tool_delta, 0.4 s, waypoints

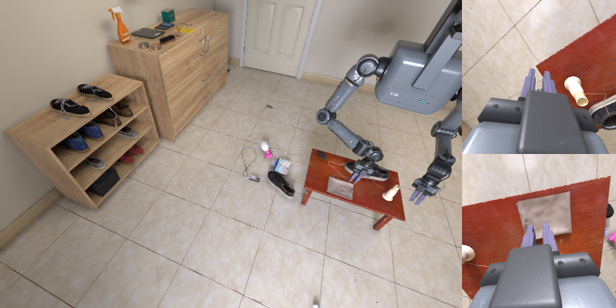R 788 1055 812, -23 96 -15, -91 -16 39, 18. L 1038 1003 636, -12 95 -28, -38 22 90, 18. Base. Camera 1405, 2 72 69, 100 -3 0

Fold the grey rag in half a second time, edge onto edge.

R520655489522517493500 L499500500500500500500 B500500500
